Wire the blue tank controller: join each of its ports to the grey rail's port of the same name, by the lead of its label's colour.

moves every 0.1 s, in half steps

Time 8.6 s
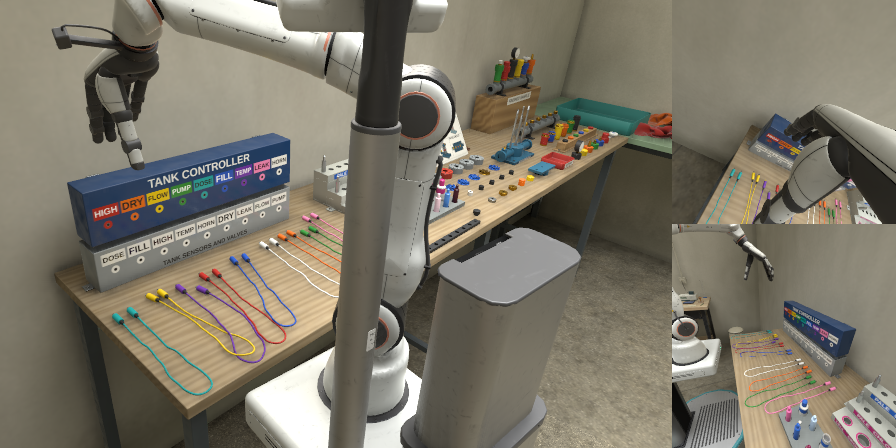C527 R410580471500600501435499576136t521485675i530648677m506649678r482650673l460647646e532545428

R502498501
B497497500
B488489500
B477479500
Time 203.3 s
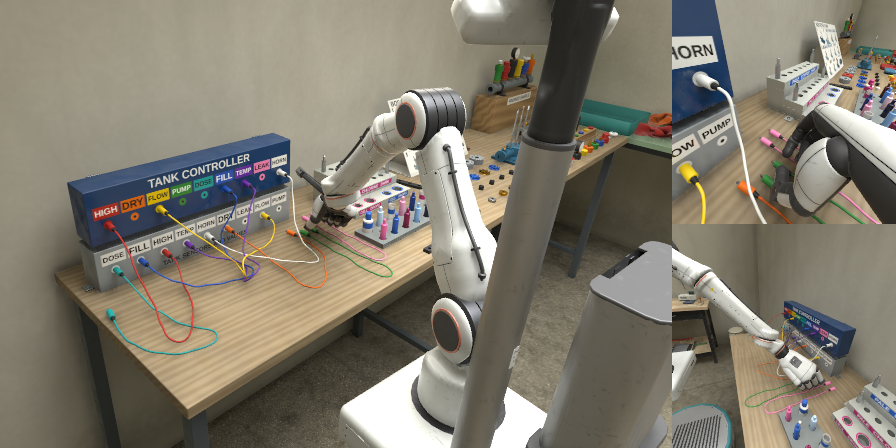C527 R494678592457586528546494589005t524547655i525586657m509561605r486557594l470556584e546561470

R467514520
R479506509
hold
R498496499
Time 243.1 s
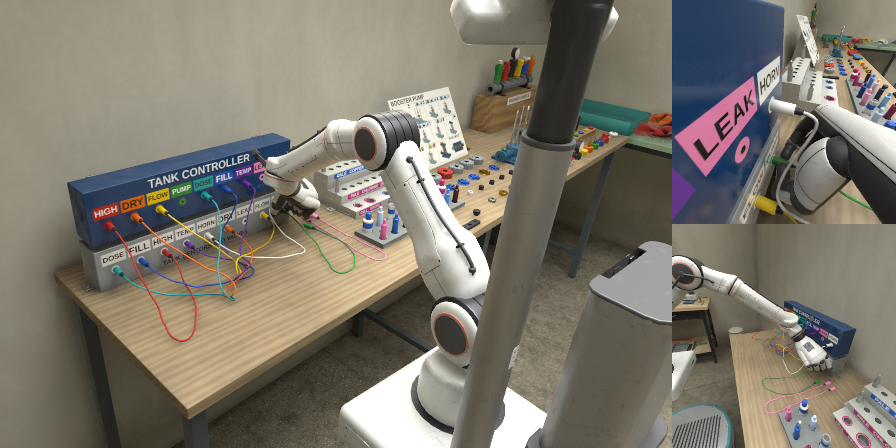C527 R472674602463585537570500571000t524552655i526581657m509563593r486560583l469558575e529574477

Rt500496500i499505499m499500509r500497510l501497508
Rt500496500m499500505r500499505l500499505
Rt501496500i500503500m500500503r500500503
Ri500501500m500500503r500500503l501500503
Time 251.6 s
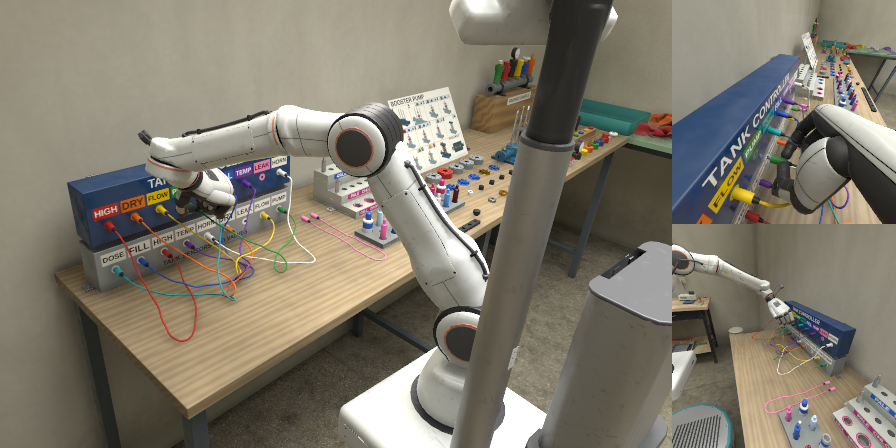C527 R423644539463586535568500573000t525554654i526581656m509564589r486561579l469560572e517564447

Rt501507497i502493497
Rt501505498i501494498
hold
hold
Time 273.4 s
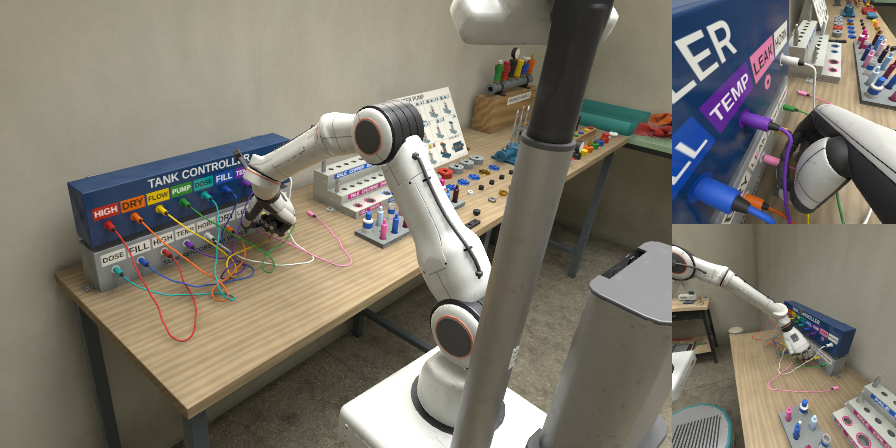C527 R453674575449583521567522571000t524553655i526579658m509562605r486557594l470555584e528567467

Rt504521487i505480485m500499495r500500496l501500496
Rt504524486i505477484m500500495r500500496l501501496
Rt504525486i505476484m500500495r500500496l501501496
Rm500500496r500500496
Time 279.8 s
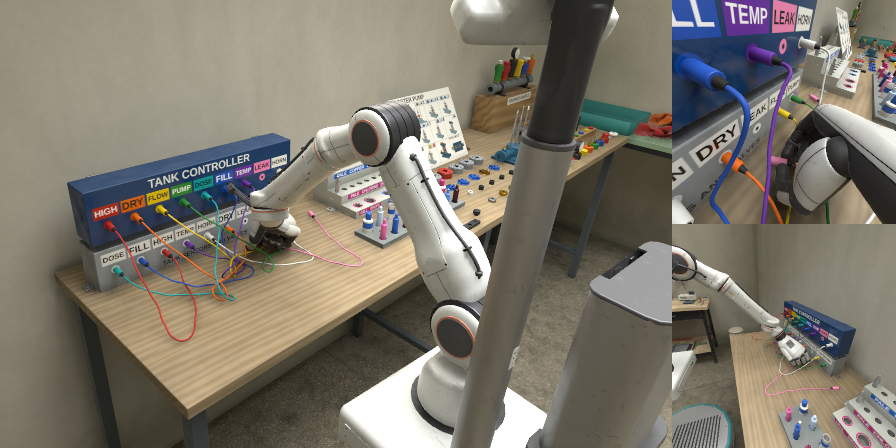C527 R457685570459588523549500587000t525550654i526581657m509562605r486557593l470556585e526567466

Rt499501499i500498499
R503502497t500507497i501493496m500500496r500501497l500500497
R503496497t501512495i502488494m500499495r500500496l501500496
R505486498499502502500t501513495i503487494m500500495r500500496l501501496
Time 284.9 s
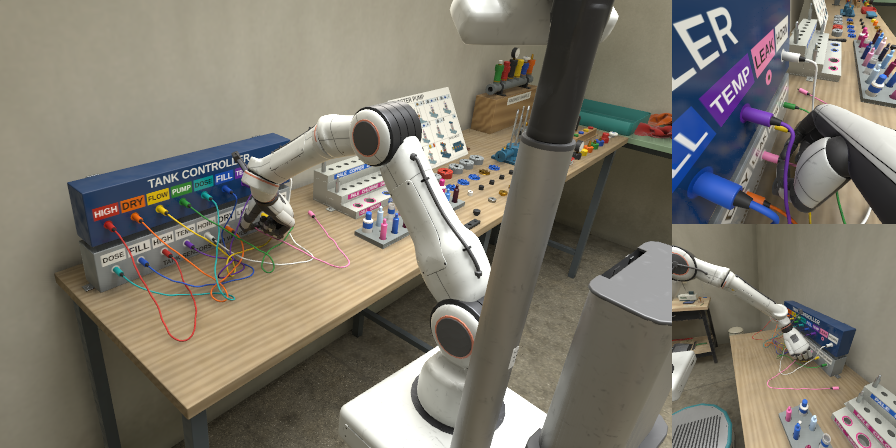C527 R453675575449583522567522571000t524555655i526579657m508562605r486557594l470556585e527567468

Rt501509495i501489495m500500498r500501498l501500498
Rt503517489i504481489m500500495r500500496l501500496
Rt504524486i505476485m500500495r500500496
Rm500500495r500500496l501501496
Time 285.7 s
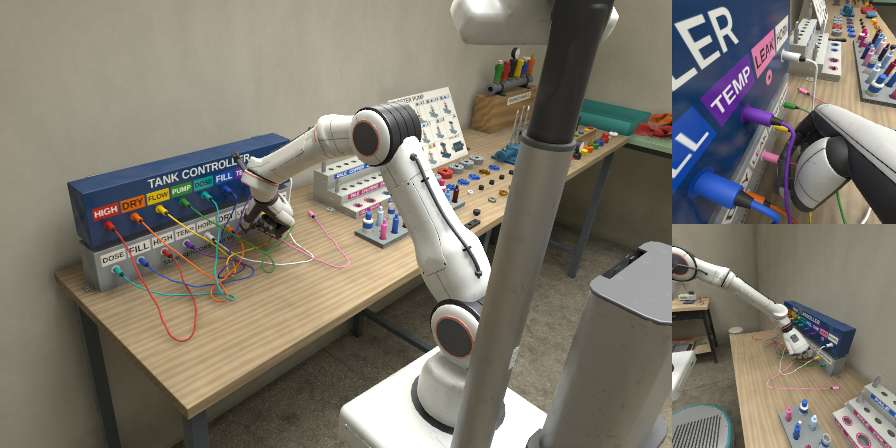C527 R453675575449584522567522571000t524557654i527576656m509562595r486557585l470557577e527568468

R485492505m500500496r499501496l500501497
R482492508m500501496r499501497l500501497
R481492510
R481492512m500502498r500502498l500501498
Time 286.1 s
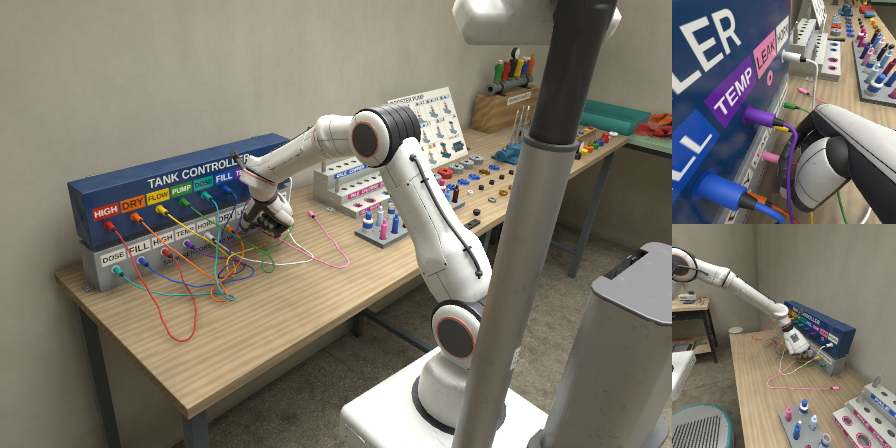C527 R452675575450584522568522570000t523557653i526576656m509563590r486558581l469559573e526568468

hold
R479490509
Rr499502499
hold
R483490506t504519490i504481489m500500499
R490490498t503515493i503485492m500501498r500501499l500501499
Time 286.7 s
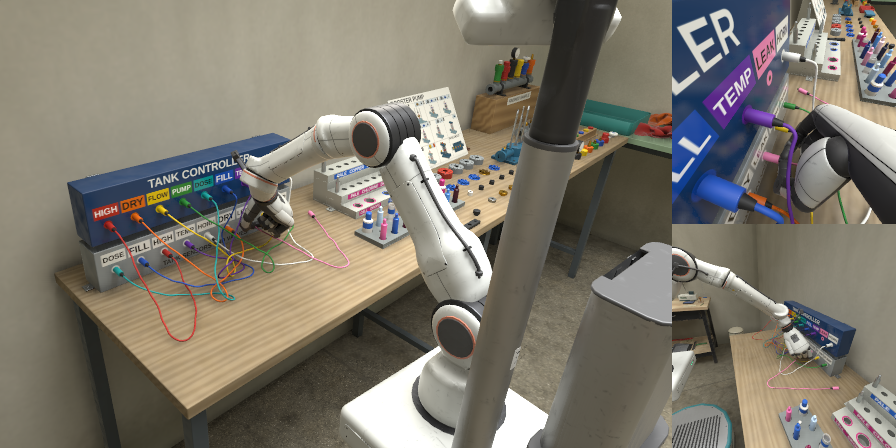C527 R452675575449583522568523570000t523557653i526577656m509564589r485561579l469559572e526568468

R496490494t503510495i502489495r500502498
R498492493t502506497i501492497r500501498
R500494494t502504498i501494498
Rt501503499i501495498m500499501r500500501l501499501
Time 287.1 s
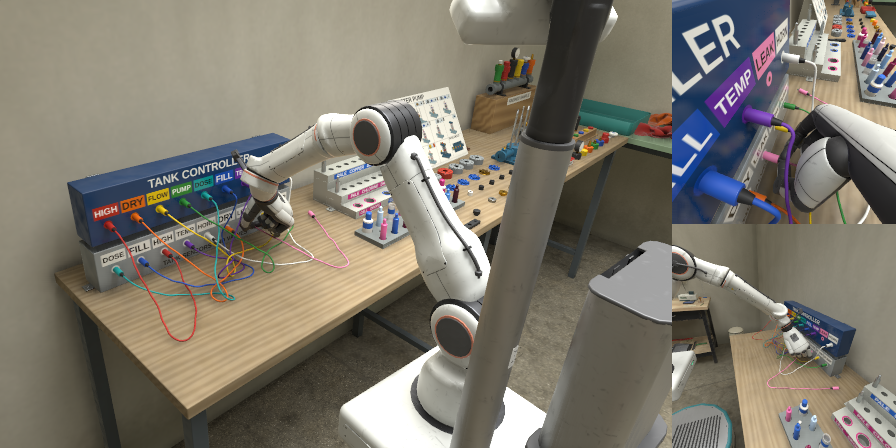C527 R452674575449583522567522571000t524556654i526578657m509565587r486562578l468561571e527567467

Rt501503499i501495498m500499503r500499502l501499502
Rt501502499i501496498m500499504r500498503l501498503
Rm500499505r500498504l501498504
Rt500501499i500497498m500498504l501498503
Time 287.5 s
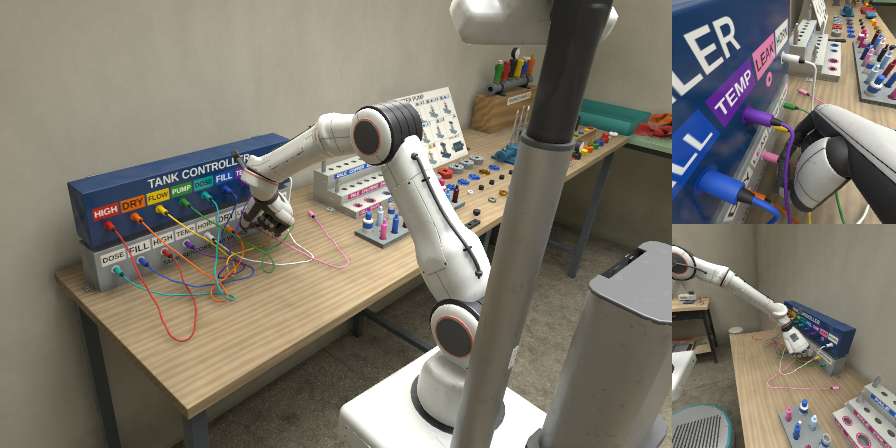C527 R452674574449583522567522571000t524556655i526578658m509563591r486560581l469558574e527567467

Rt500497499i500501498m500499507r500497504l501497504
Rt500493500i499506499r500498509l501497505
Rt500492500i499506499m500500505l501499507
Ri499505500m500500503r500500506
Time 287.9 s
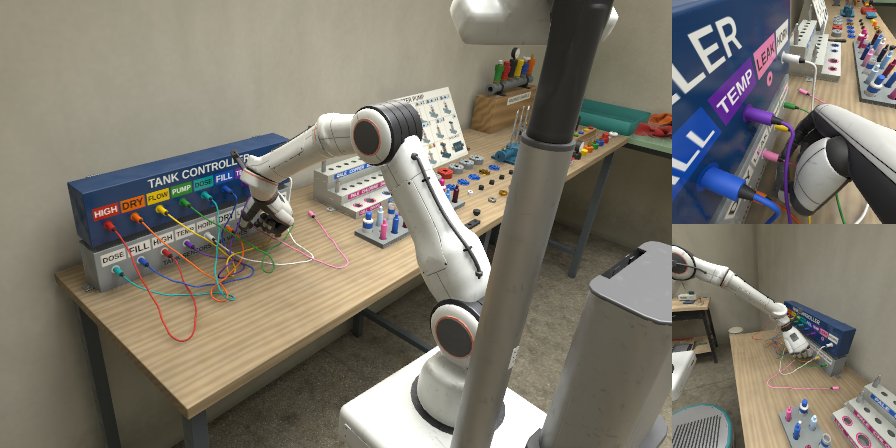C527 R452674574449583522567522571001t524550654i525584657m509562598r486557590l470555581e527567467

Rm500500503r500500503l500501504
Rm500500503r500500502
Rm500500503
Rm500500503
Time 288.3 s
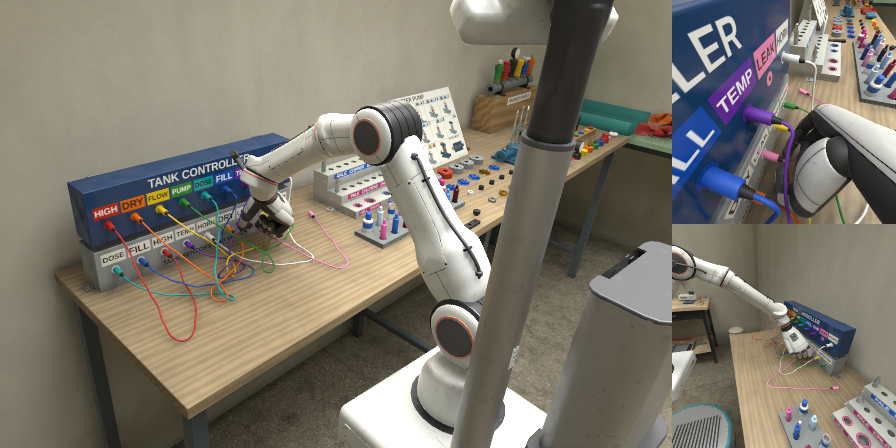C527 R452674574449583522567522571005t524548654i525587657m509562603r486557594l469556585e527567467

Rm500500503
R506492496
R512482490
R526476482
R543478478
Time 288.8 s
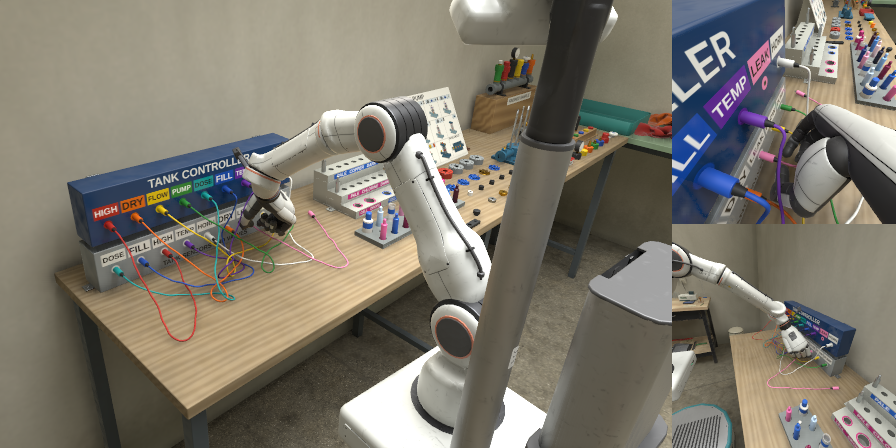C527 R455671572449583522567522571005t524548654i525587657m509561605r486557594l469556585e530564464

R560480476
R576476475501502498500
R585472479501504496500
R592468490505506493500
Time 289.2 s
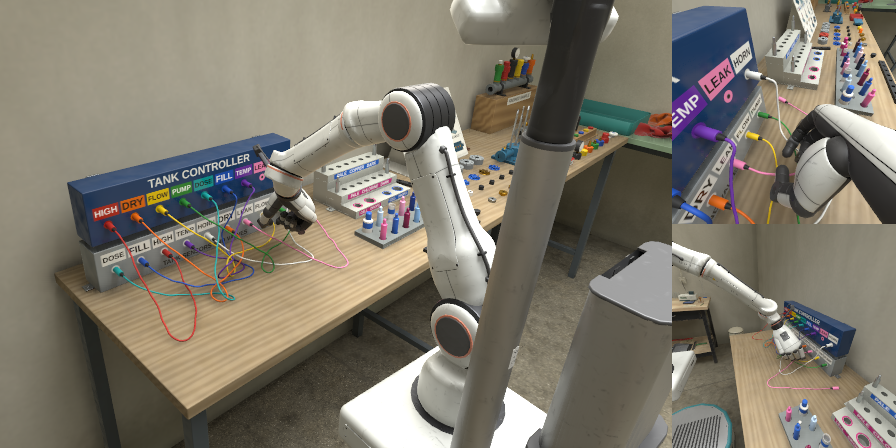C527 R470666567450584524568521570005t524548654i525587657m509561605r486557594l469556585e539556457

R595474510505508491500
R592484533505508491500
R585498553505508493500
R577508568505510493500
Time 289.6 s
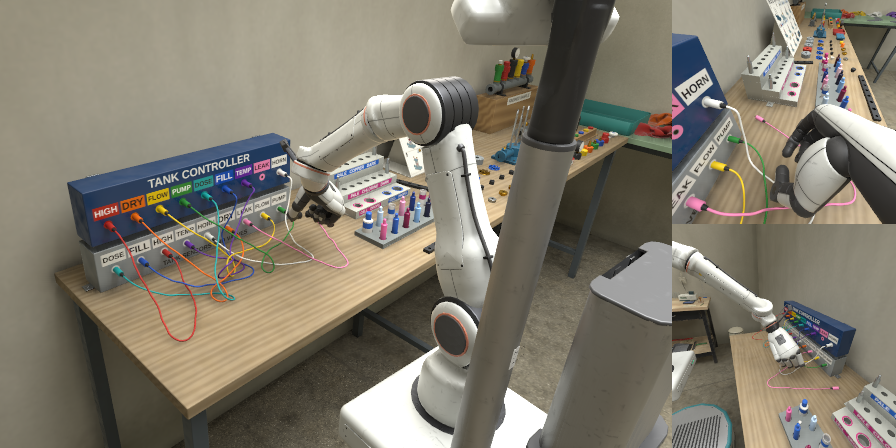C527 R490663574456585529573514567005t524548654i525587657m509561605r486557594l469556585e546553456

R563518577505510491500
R545526583507508492500
R530532586507508492500
R517536585509510493500
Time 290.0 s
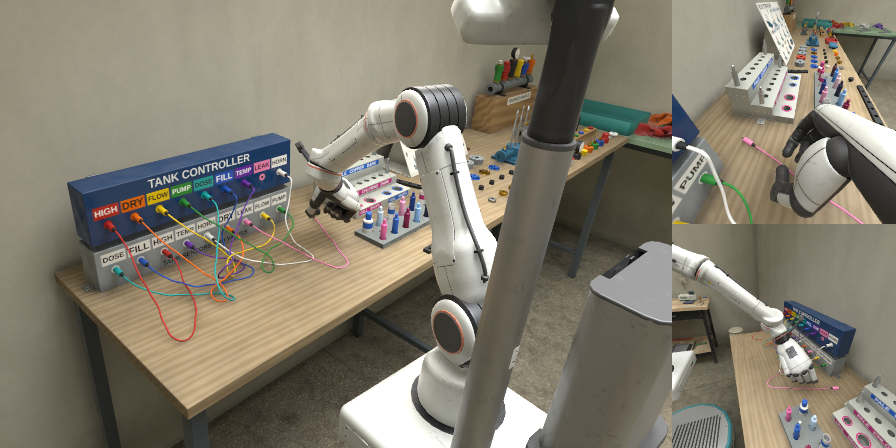C527 R501669592462586534577508564005t524548654i525587657m509561605r486557594l469556585e544560468

R505536579510510491500
R492532566509508493500
R483526551508508495500
R479520539
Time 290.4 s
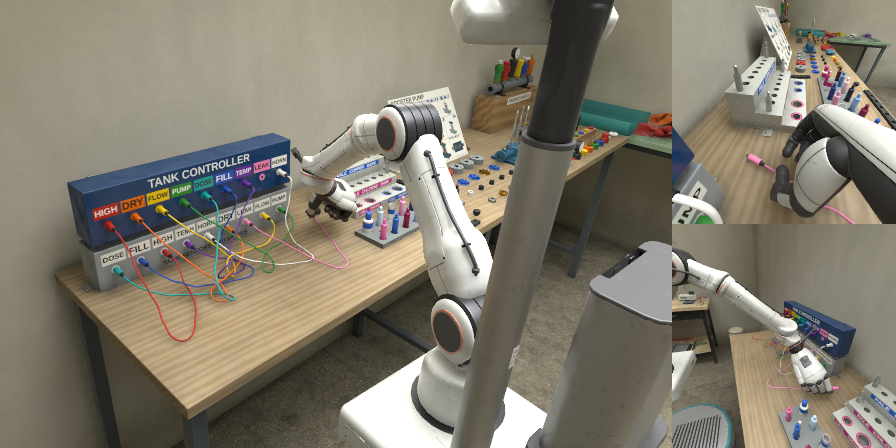C527 R501676607469586540581501559005t524548654i525587657m509561605r486557594l469556585e538570479

R483512523
R494504511
hold
hold
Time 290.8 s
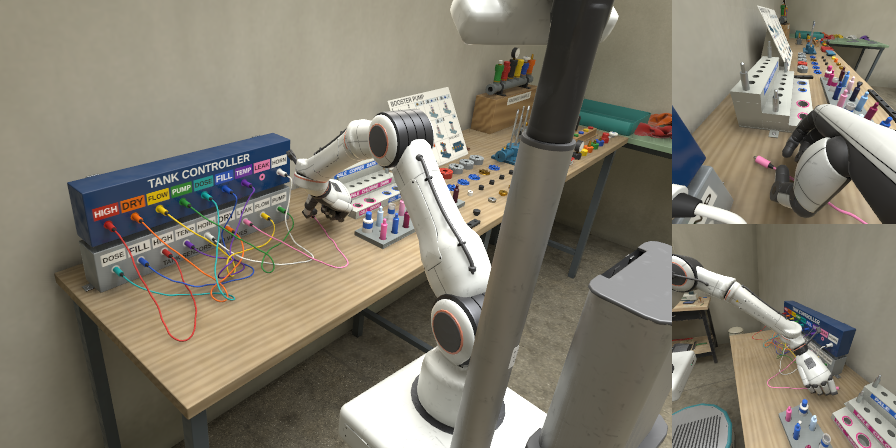C527 R498678610470586542581500558005t524548654i525587657m509561605r486557594l469556585e536574482

hold
R491504512
R485510524500502500500
R484518530
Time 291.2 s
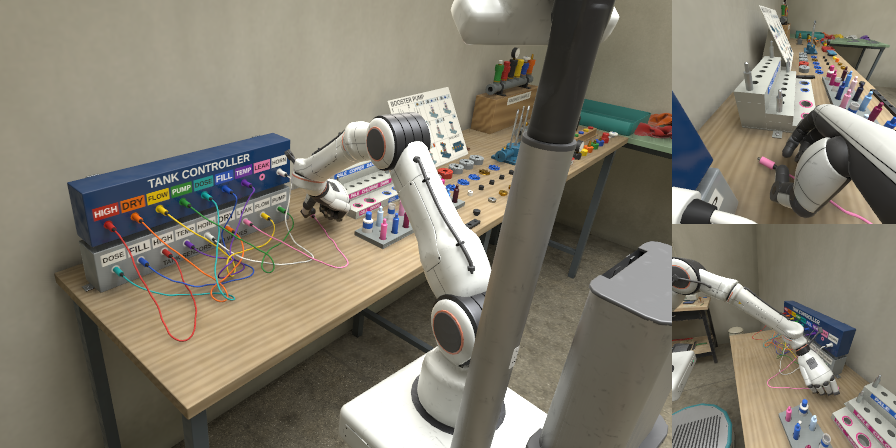C527 R497679613470586542581500558005t524548654i525587657m509561605r486557594l469556585e534577484

R486518527500502500500
R490520520
R494522511
R499520504
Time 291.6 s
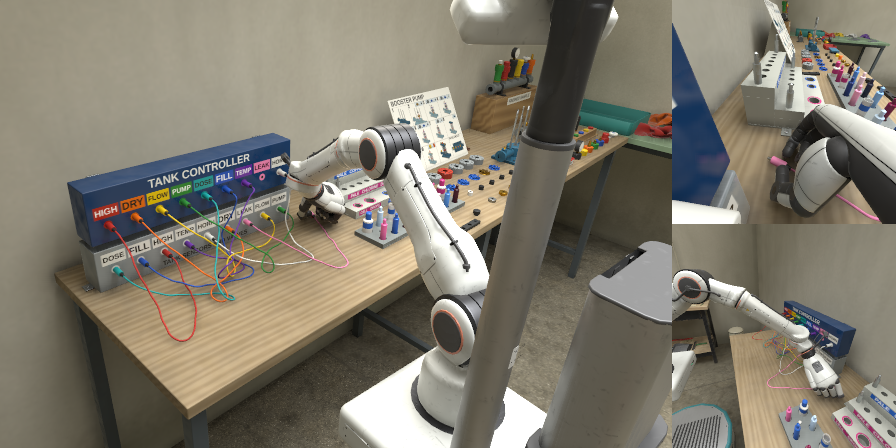C527 R494684618471586542582500557005t524548654i525587657m509561605r486557594l469556585e532583488

R499514502
R501508498
hold
hold
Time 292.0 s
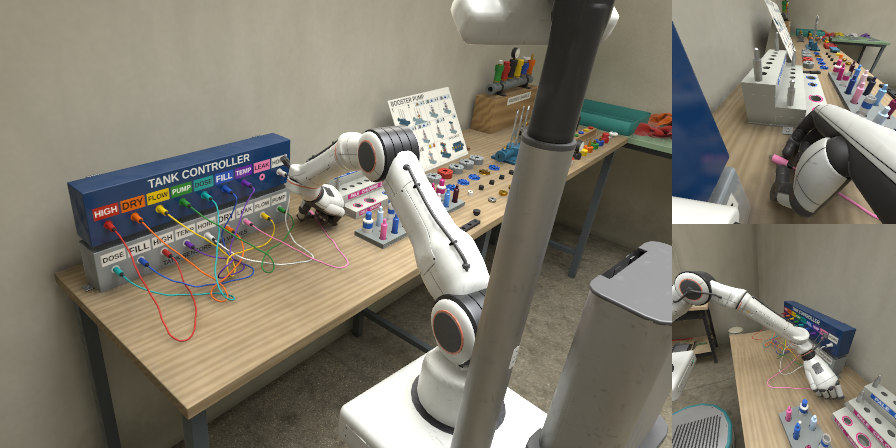C527 R494685618470586542582500557005t524548654i525586656m509561605r486557594l469556585e532584489

Rt500504501i501496501
R501506496
Ri501495500
Rt499498500i499500500
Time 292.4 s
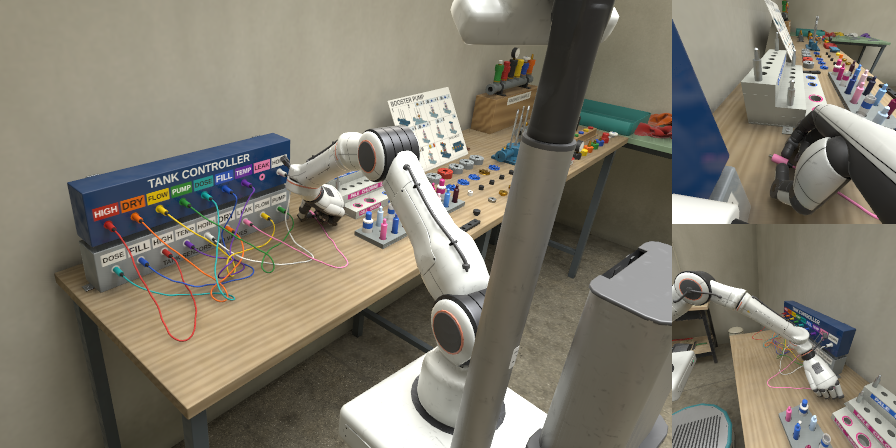C527 R494685618470586542582500557000t525551655i526582657m509562605r486557594l469556585e532584489

Rt500503498i500496498m500500499r500500498l501500498
Rt500508496i501491495m500500496r500500496l501500496
R502496494t501512495i502488494m500500495r500500496
R503486493m500500495r500500496l501501496
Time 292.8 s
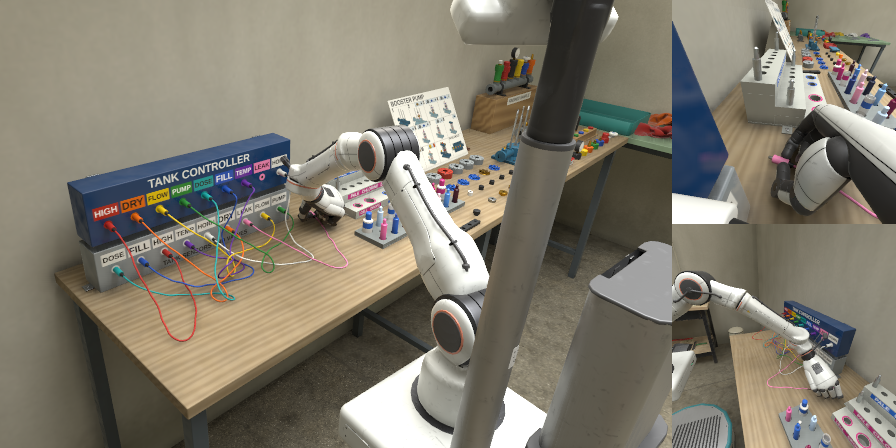C527 R494685618470586542582500557000t525552653i526580655m509562601r486557590l470556581e532584489

R506472489i502491496m500500495r500500496l501501496
R508462486500498500500t501505498i501495498m500500496r500500496
R511458476500496500500t501504499i501496499m500500496r500501496l500501497
R512458468500494500500m500500496r499501496l500501497
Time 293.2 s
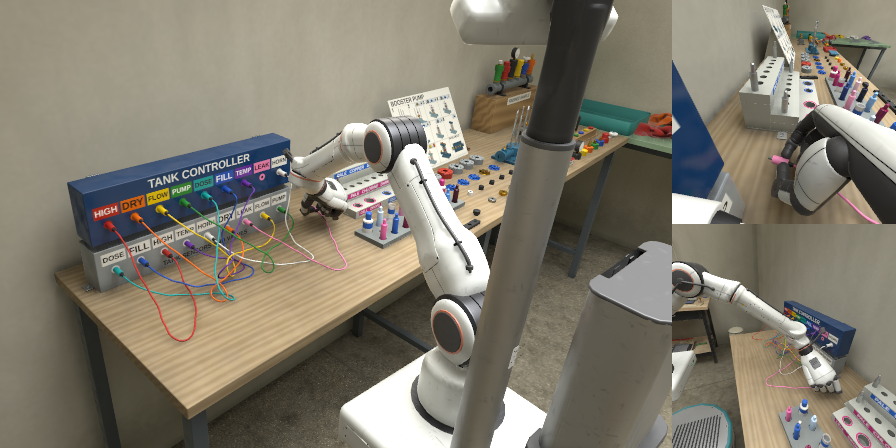C527 R496678614470586542581500559000t524552654i526581656m509562595r486558585l470558576e534578485

R513452460500494500500m500500496r499501496l500501497
R511448453500492500500t501505498i501494497m500501496r499501497l500501497
R506442445500492500500t501507497i501493496r500502497
R500438438498492499500t501508496i501491495m500502498l500501498
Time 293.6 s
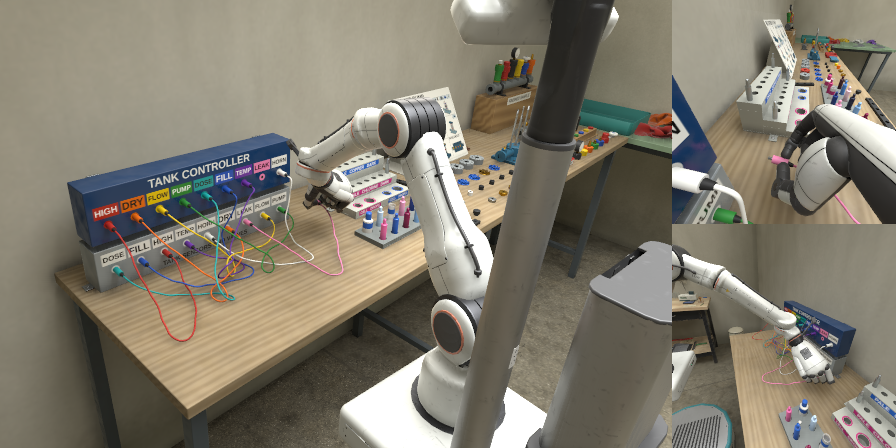C527 R497666603467585541578500563000t524552654i526581656m509563590r486559580l469559573e539567475

R491432433498492499500t501509496i501490495r500502499
R484428428498494499500t502511495i502489494m500501499r499502499
R472430427498494499500
R458432429497492501500t502512495i502488494
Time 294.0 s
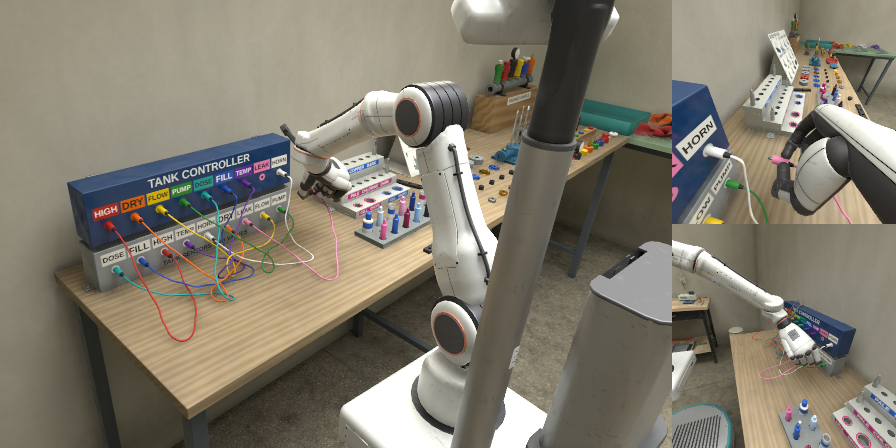C527 R493651588465585539574499567000t524552653i526580656m509564589r485561579l469559572e544556461

R443442436498492499500
R430452448498492499500
R423470473498492499500
R425488500497492501500
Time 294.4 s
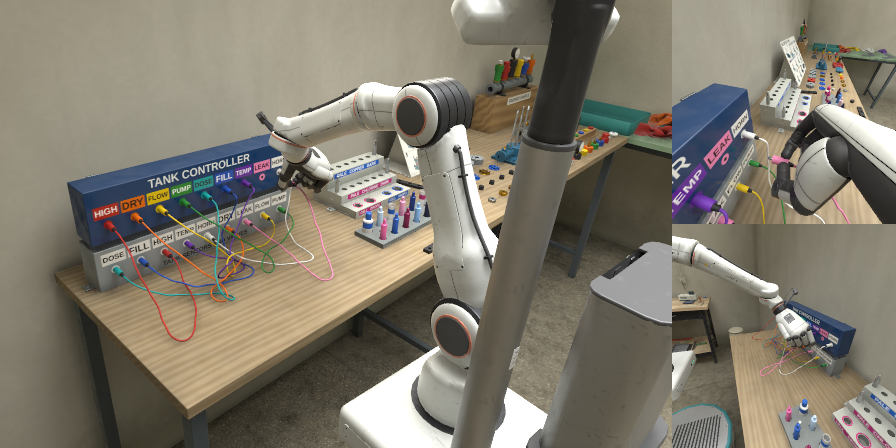C527 R478642579464586537571499571000t524553654i526580656m509564589r485561579l469559572e543554454

R435504518497494501500
R450508526499496502500
R465506525
R478502519
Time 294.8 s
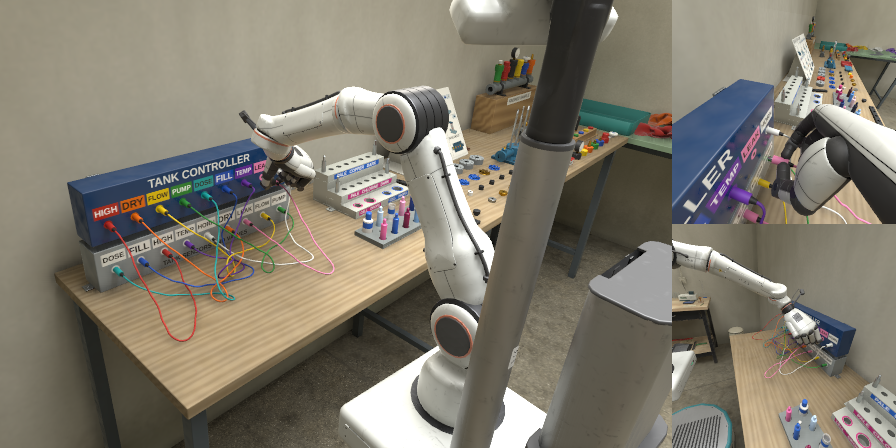C527 R467644584463586535569500572000t524553654i526580656m509564589r485561579l469559572e536559460

R489500511
R497498503t502510496i502490495
Rt502506498i501494497m500500499r500501499
Rt502505499i501495498
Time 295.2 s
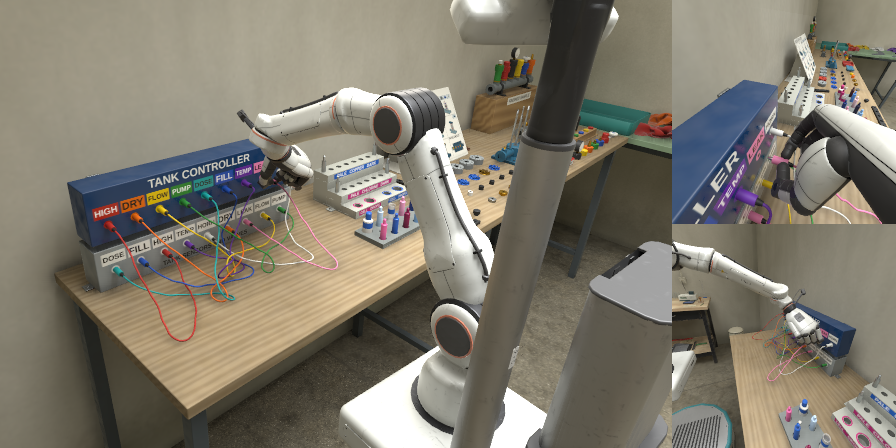C527 R466644585462586535569500572000t525552654i526580656m509564589r485561579l469559572e535560461

hold
hold
Rm500500501
R503500499
hold
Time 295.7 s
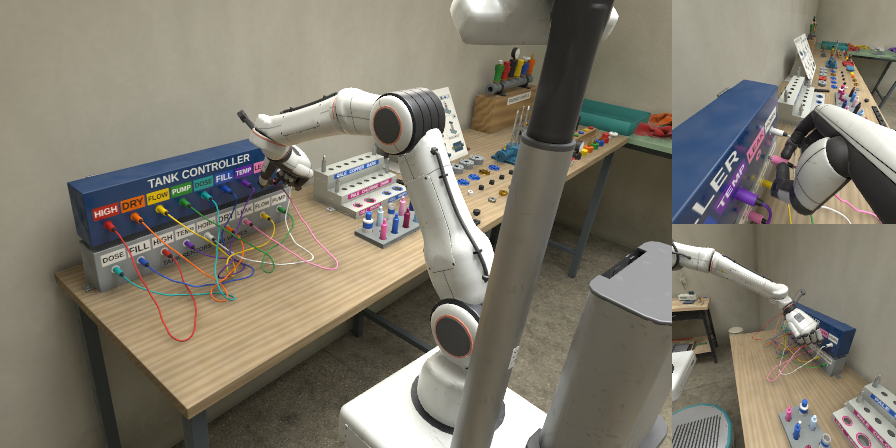C527 R466644585462586535569500573000t525552655i526580657m509564589r486562579l469559572e535560461

R503498499
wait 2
R495500507500498500500t501509496i501492495r500500501l501500501
R487500517500496500500t502511495i502490494
R485500518i502489494
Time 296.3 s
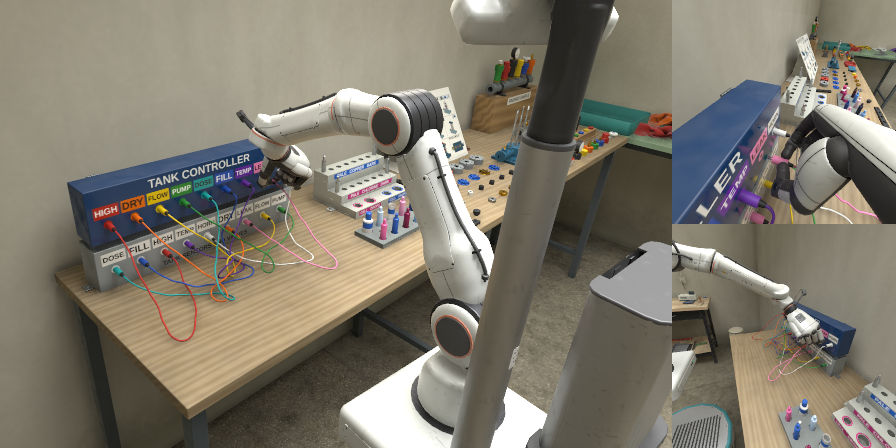C527 R465645587462586535568500574000t525552654i526580656m509564589r486561580l469560573e534561463

R487498512t502511495r500500499
R486494508
R485492507
R484492509t502512495i502488494
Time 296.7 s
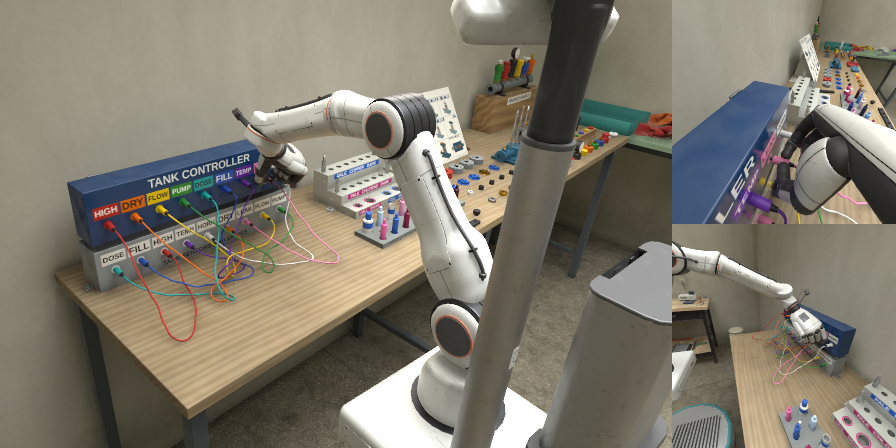C527 R462644589462586535568500573000t524553654i526580656m509564589r486561580l469559573e532563465

R483496511t503514493i503485492
R484496509t504517492i503483490
Rt506519491i504481489
Rt506521489i504479487
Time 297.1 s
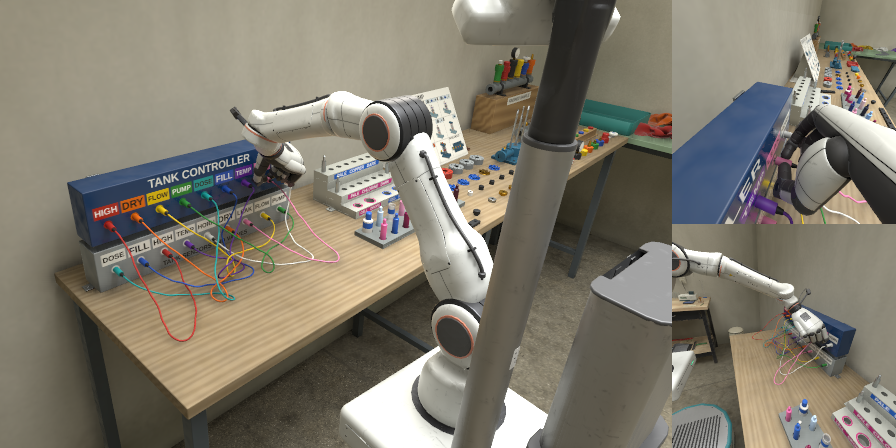C527 R461644591462586535568501573000t522553654i526580657m509564589r486561580l469559573e531564466

Rt507523487i505476485
R492496503t505518491i503482489
R496496500501498498500t501506498i500493497
R501496496t499499500i495500500
